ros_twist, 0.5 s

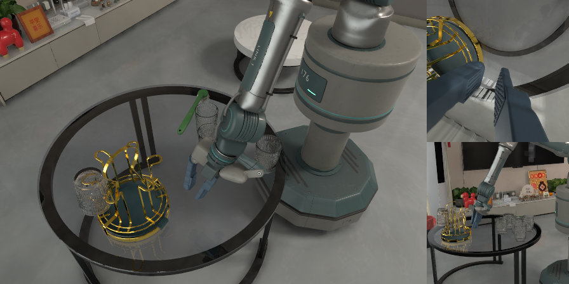R 632 260 118, 37 -10 -93, -58 75 -31, 20. Camera 770 727 789, -25 -66 -71, -94 34 1

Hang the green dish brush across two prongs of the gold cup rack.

twist: {linear: {x: 0.014, y: -0.194, z: 0.085}, angular: {x: 0.18, y: 0.07, z: 0.10}}
gripper: {position: 0.035}
